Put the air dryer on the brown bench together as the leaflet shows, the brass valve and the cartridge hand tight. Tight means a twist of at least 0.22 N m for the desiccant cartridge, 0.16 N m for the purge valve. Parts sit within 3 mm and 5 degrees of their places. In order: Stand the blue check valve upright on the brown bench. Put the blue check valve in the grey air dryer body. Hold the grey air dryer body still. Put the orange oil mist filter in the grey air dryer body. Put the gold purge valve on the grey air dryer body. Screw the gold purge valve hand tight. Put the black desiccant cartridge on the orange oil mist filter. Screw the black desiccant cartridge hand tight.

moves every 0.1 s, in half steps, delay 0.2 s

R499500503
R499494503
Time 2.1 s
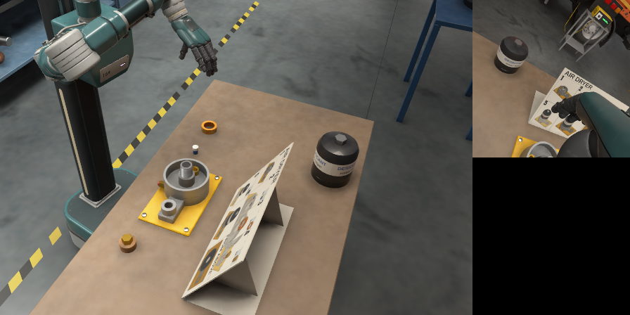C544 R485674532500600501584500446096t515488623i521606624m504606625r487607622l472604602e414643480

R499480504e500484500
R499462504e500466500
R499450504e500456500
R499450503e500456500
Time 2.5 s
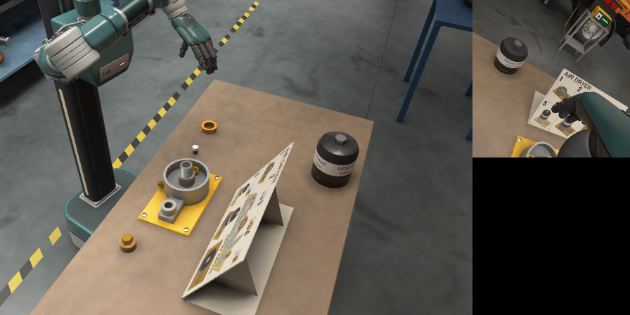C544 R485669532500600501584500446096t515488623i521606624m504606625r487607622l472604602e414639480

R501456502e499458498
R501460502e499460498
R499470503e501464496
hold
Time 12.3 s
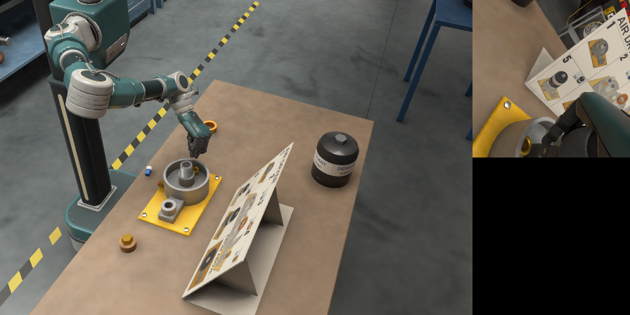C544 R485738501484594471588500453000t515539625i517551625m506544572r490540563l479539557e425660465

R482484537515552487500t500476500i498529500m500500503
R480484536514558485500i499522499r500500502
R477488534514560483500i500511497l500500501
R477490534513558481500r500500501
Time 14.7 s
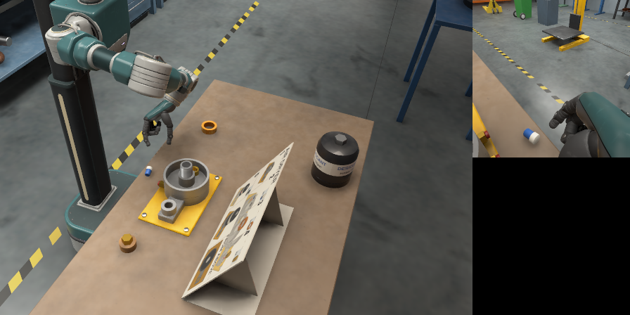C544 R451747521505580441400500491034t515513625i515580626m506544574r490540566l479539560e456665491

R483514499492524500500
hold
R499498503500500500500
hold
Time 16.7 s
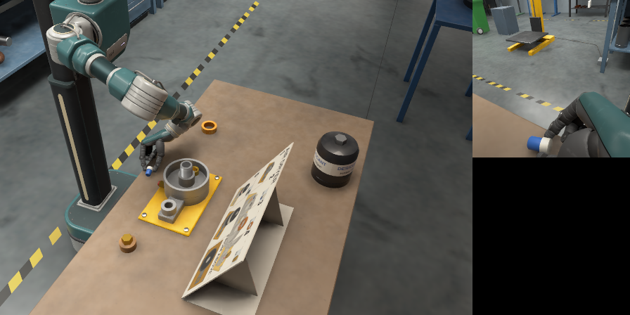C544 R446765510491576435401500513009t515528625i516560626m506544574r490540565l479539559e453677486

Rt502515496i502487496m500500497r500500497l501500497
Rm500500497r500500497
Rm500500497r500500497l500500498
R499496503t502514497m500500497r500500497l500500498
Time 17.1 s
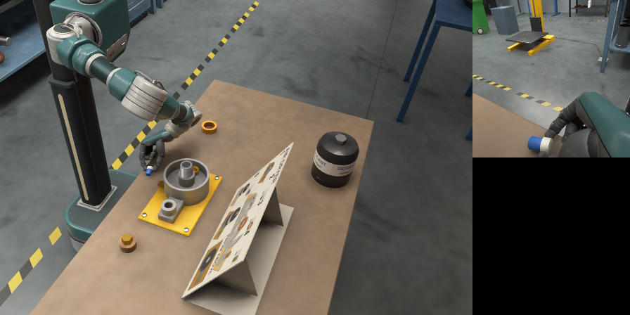C544 R446765510491576435401500513008t515529624i516560625m507544570r490540561l479539555e452677486

R499486503
R497476499506500498500t502514496m500500497r500501498l500501498
R495474491522502497500
R492476482536502495500m500500497r500501498
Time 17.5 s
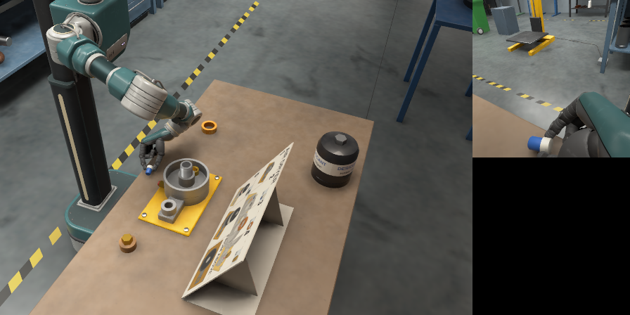C544 R446762510492577436401500513008t515529625i516560626m507544566r490540558l479540553e451675485

R491478478542500495500e417482423
R493480477542500495500m500501498r499501499l500501499e408494426
R493482477542500495500
R493484479542500493500
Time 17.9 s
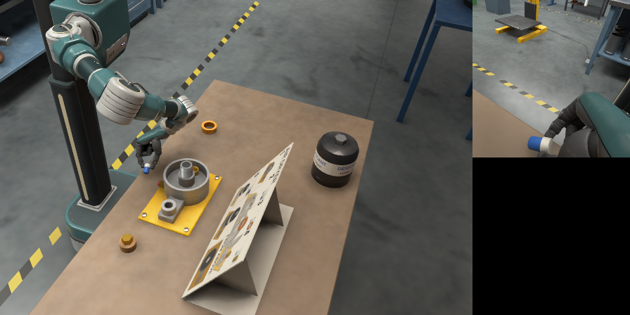C544 R445758506495592462401500513008t515529624i516560626m507545563r490541557l479541552e435671470

R493488479542500493500r500502499
R491492478542500495500
R493496477542500495500
R493500477542500495500
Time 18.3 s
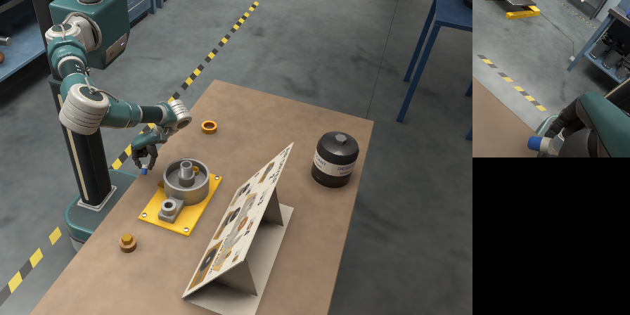C544 R444756502499600493401500513008t515529624i516560626m507545563r490543556l478541551e416670460

R491502478542500495500
R491502478542500495500
R493504477542500495500
R493506477542500495500
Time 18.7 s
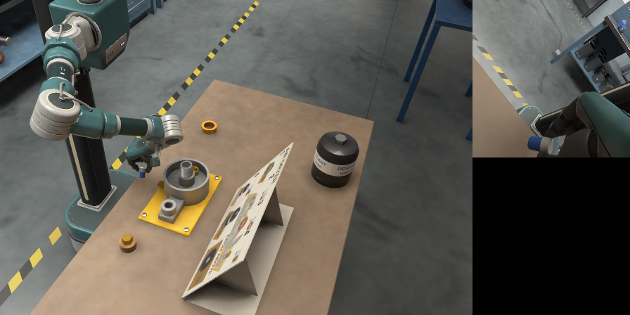C544 R442756498503597525401500513008t515529624i516560626m507545563r490543556l478541551e401672456

R492508482542500495500
R496510487542500493500
R498514492542500493500
R496516495536500495500t503514496e509512501
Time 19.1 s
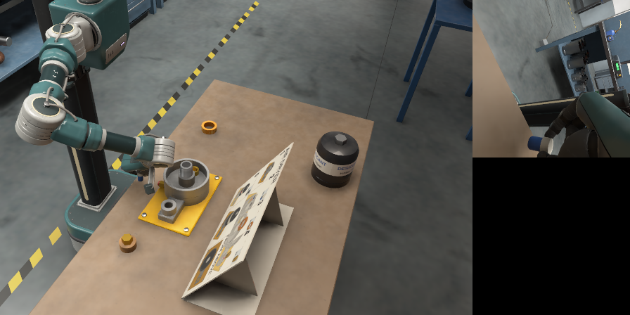C544 R442757494508582557401500513008t515529624i516560626m507545563r490543556l478541551e395675456

R497510499522500497500e509506501
hold
hold
hold
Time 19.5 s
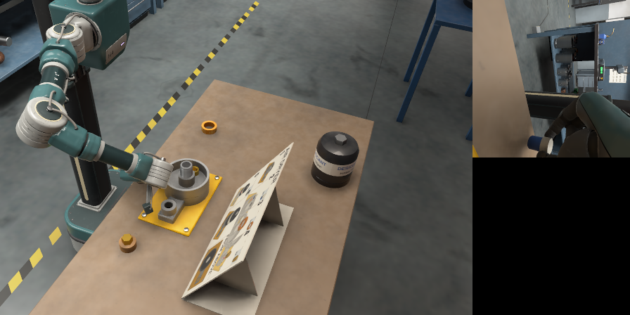C544 R441759494509572568401500513008t516529624i516560626m507545563r490543556l478541551e396677456

R499500503497500499500
R499502504495500497500
R497502505494500495500
R497502503
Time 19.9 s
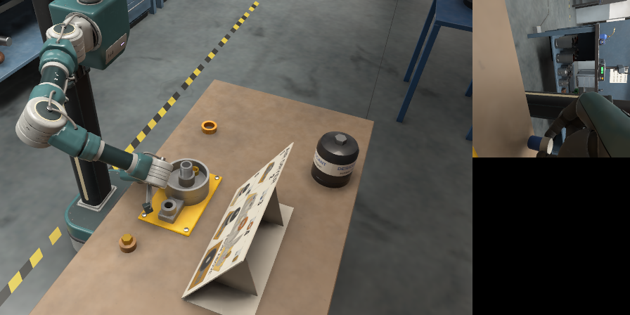C544 R441759494510574567401501513008t516529624i516560626m507545563r490543556l478541551e395676456

R499502503
R499504503
R499504503
R498504501
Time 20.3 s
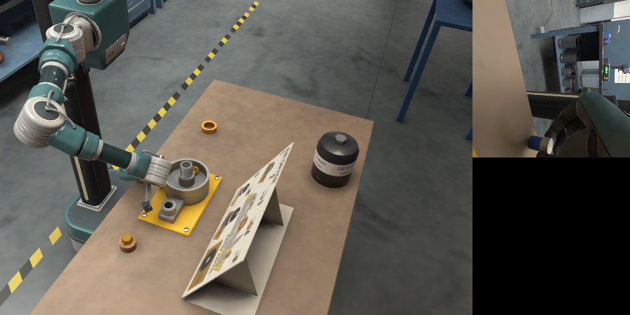C544 R441760494511574566401503513008t516529624i516560626m507545563r490543556l478541551e395676456

R499504503
R499504503
R499504503
R499498503
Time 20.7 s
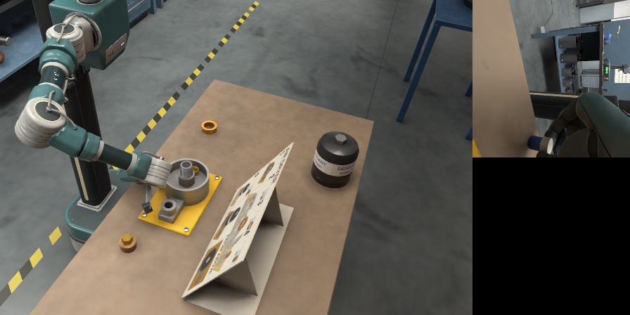C544 R441761494511574566401503513008t516529624i516560626m507545563r490543556l478541551e395677456

R499498503
hold
hold
hold
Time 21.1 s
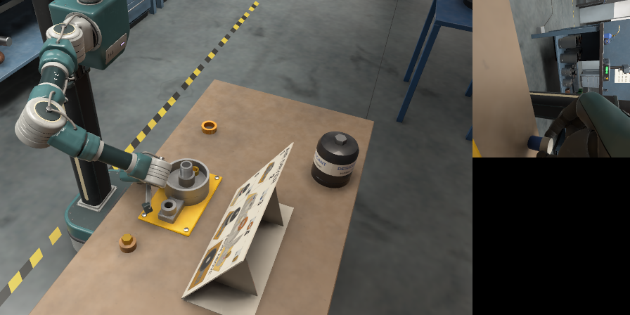C544 R441761494511574566401503513008t516529624i516560626m507545563r490543556l478541551e395677456

hold
Rt501511497i502489496
R499500503500502500500t501505499i501495499
Rt500499500i500501500
R499498503500500500500t500499500
Rt500499500i499502500
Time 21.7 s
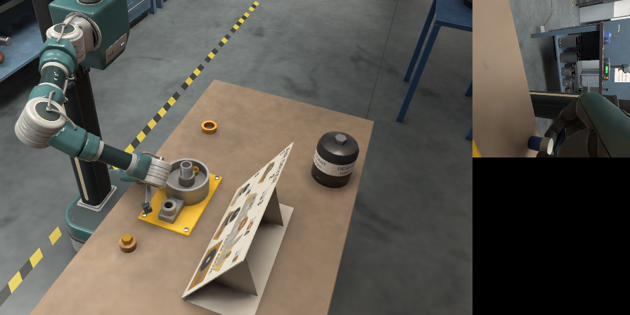C544 R441761494511574566401502514011t515527625i516561626m507545563r490543556l478541551e395677456

R499494503497498499500t500498500i499502500
R499482503t500496500i499505500m500500501
R499468503494500500500t500491500i500511500m500500502r500499502l501498503
R502462506477500505500t500488500i500515500m500499507r500498506l500498505
R502458508459500509500t500492500m500499504r500499504
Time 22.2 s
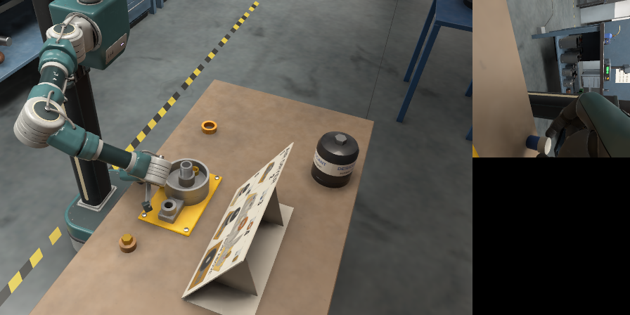C544 R441758494511576564401503513019t515523625i515568626m507545564r490543556l478541552e393675456

R503460510452498509500m499499507r500499506l500500502
R502464508456498508500m499500505r500499505l501500502
R504478505475500506500m500500505r500498503
R501492502r500500502l500500502
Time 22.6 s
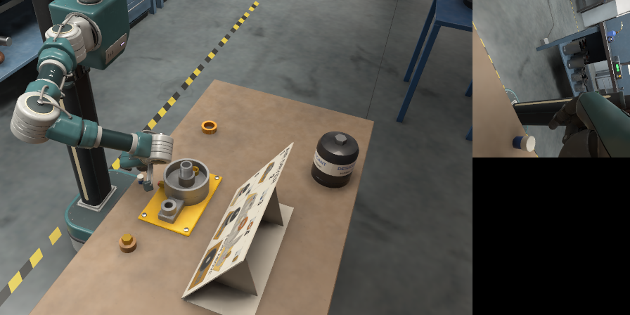C544 R441750494505592538401501512031t515515625i515579626m506544572r490541564l478539556e394671456

Rt500501500r500500501l500500502
R499500503500500500500
R499500503
R499500503500494500500
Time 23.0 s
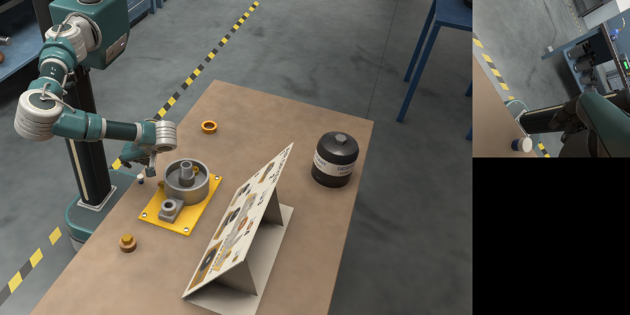C544 R442749494504594535401500512031t515515625i515579626m507544574r490540566l478539559e395671456

R501498502500464500500
R503496503500430500500e553488508
R506496505500414500500
R506496505500412500500
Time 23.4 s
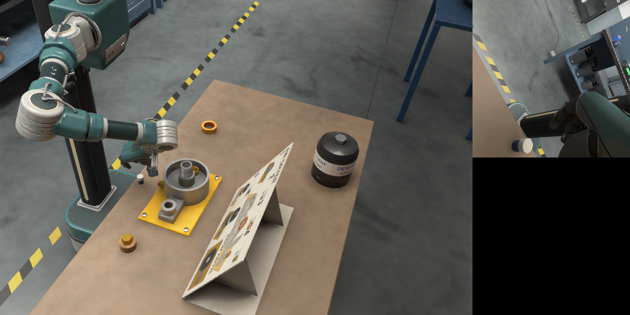C544 R442749494495594535401500486031t515515625i515579626m507544574r490540566l478539559e401670456

R504498505500412500500
R502498506499412498500e539490511
R502496506499414498500
R502496506498414501500
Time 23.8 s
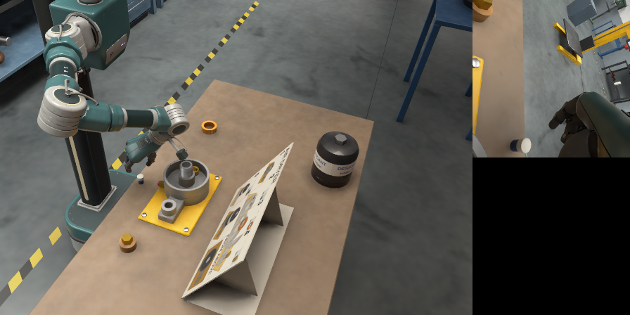C544 R442749494476594525431501428031t515515625i515579626m507544574r490540566l478539559e412668459

R500498506498414501500e516490505
R500496508499418498500
R500496506500450500500
R499498504500482500500
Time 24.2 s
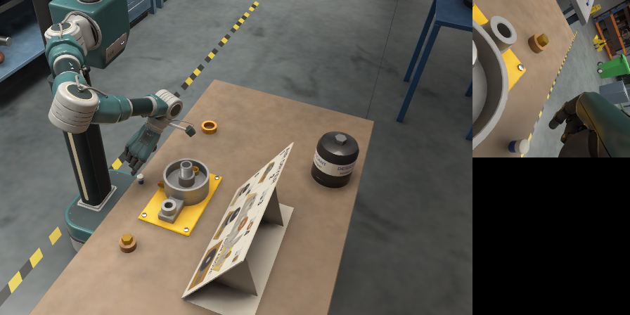C544 R442749494466594507480500402031t515515625i515579626m507544574r490540566l478539559e416666460

hold
hold
R499514504t500503500i500496500
R501530504t500505500i500494500
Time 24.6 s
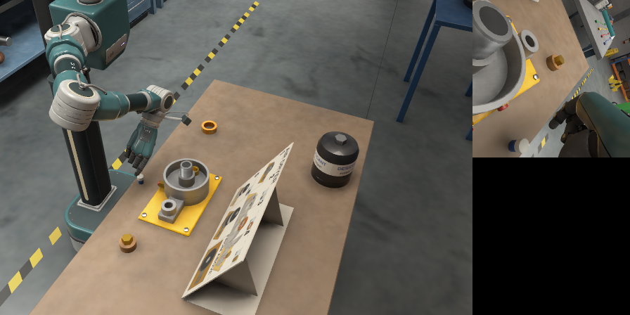C544 R442748495466594502495501400031t515515625i515579626m507544574r490540566l478539559e416666460

R501542504t500505500i500494500
R501548504t500505500i500493500
R499542503t500504500i500493500
R499530503t500505500i500493500
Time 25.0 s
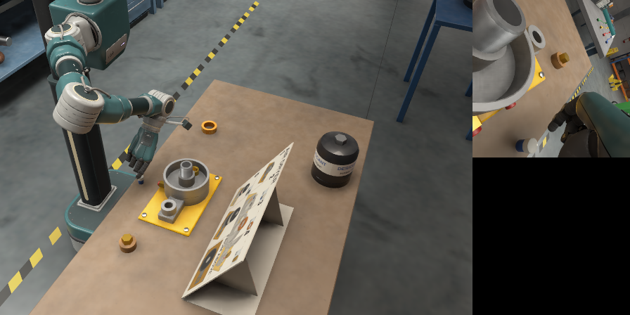C544 R443755495466594502495501400023t515520625i515573626m507544574r490540566l478539559e419670462

R499514503t499505500i500493500
R499504503t500505500i501493500
Rt500505500i501492500
Rt500506500i501492500
